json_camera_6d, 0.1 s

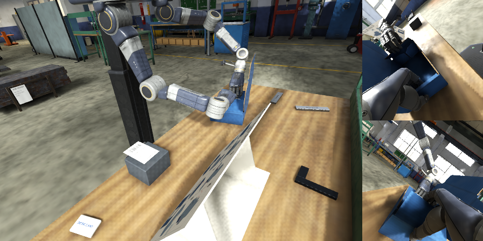R 212 -73 900, 31 38 87, 28 -91 30, 76, tips 15 -4 125, 21 88 126, 4 85 125, -12 89 122, -28 87 109. L 307 -144 1096, 10 82 56, 44 -54 72, 4, tips 16 -35 124, 21 -54 125, 4 -54 125, -13 -53 121, -28 -52 109. Base. Camera 521, -8 -85 -53
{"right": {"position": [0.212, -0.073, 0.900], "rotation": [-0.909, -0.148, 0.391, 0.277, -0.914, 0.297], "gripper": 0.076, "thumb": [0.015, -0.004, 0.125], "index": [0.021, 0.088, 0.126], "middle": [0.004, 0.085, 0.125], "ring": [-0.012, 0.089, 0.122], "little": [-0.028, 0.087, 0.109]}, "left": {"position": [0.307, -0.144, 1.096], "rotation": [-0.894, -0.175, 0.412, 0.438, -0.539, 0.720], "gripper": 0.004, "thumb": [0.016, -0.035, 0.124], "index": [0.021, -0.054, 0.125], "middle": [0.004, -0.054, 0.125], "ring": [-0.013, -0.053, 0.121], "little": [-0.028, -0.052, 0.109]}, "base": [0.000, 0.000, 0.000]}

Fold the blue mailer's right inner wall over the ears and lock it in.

{"right": {"position": [0.214, -0.068, 0.909], "rotation": [-0.909, -0.155, 0.386, 0.314, -0.865, 0.391], "gripper": 0.059, "thumb": [0.015, 0.019, 0.127], "index": [0.021, 0.076, 0.126], "middle": [0.004, 0.083, 0.125], "ring": [-0.012, 0.084, 0.122], "little": [-0.028, 0.086, 0.109]}, "left": {"position": [0.306, -0.142, 1.096], "rotation": [-0.895, -0.175, 0.410, 0.436, -0.537, 0.723], "gripper": 0.000, "thumb": [0.017, -0.058, 0.115], "index": [0.020, -0.045, 0.121], "middle": [0.004, -0.049, 0.122], "ring": [-0.012, -0.048, 0.119], "little": [-0.027, -0.051, 0.109]}, "base": [0.000, 0.000, 0.000]}
